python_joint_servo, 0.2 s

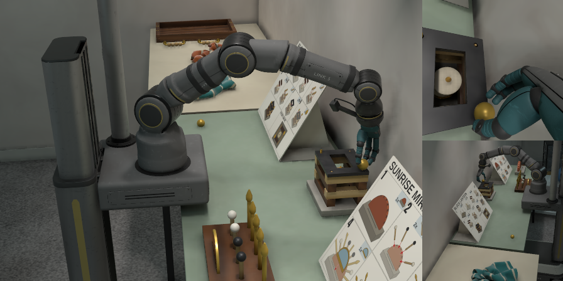R joints 23 47 14 64 5 61 -61, 573 -101 143, -25 -24 -94, 67 65 -35, 35, tips 13 16 104, 18 63 105, 3 63 105. Torso joints 556. Base. Camera 100 -1430 836, 6 91 -42, 100 -8 -3
arm.servo_j([0.402, 0.821, 0.238, 1.119, 0.087, 1.064, -1.059])
arm.gripper.move(0.035)
arm.move_thumb(0.013, 0.016, 0.104)
arm.move_index(0.018, 0.063, 0.105)
arm.move_middle(0.003, 0.063, 0.105)
torso.move(0.556)
base.move(0.000, 0.000, 0.000)

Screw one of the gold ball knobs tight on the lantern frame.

arm.servo_j([0.435, 0.935, 0.349, 0.949, 0.014, 1.284, -1.556])
arm.move_thumb(0.012, 0.015, 0.104)
arm.move_index(0.017, 0.063, 0.105)
arm.move_middle(0.004, 0.064, 0.105)
